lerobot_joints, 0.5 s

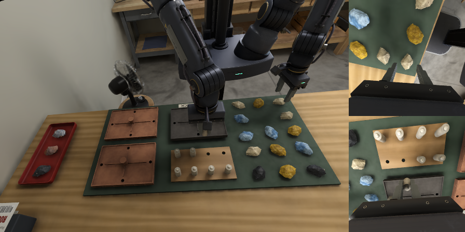R joints -6 44 4 90 -29 53 28, 517 -143 91, 0 0 -100, 1 -100 0, 18. L joints -4 26 -2 129 -39 31 -44, 342 200 62, 0 0 -100, -99 -17 0, 53. Torso joints 534. Base. Camera 875 -195 615, -64 -8 -77, 0 99 -11
{"right_j1.pos": -6.5, "right_j2.pos": 44.0, "right_j3.pos": 3.8, "right_j4.pos": 90.0, "right_j5.pos": -28.7, "right_j6.pos": 52.8, "right_j7.pos": 27.8, "right_grip.pos": 17, "left_j1.pos": -3.9, "left_j2.pos": 26.3, "left_j3.pos": -2.3, "left_j4.pos": 128.9, "left_j5.pos": -38.8, "left_j6.pos": 31.5, "left_j7.pos": -43.8, "left_grip.pos": 49, "t1.pos": 533.7, "forward.pos": 0.0, "left.pos": 0.0, "turn_left.pos": 0.0}

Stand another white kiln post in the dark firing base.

{"right_j1.pos": -8.7, "right_j2.pos": 28.1, "right_j3.pos": 2.2, "right_j4.pos": 115.2, "right_j5.pos": -30.2, "right_j6.pos": 44.8, "right_j7.pos": 33.5, "right_grip.pos": 0, "left_j1.pos": -3.9, "left_j2.pos": 26.4, "left_j3.pos": -2.3, "left_j4.pos": 128.8, "left_j5.pos": -38.8, "left_j6.pos": 31.5, "left_j7.pos": -43.8, "left_grip.pos": 49, "t1.pos": 533.7, "forward.pos": -0.1, "left.pos": 0.2, "turn_left.pos": 0.0}
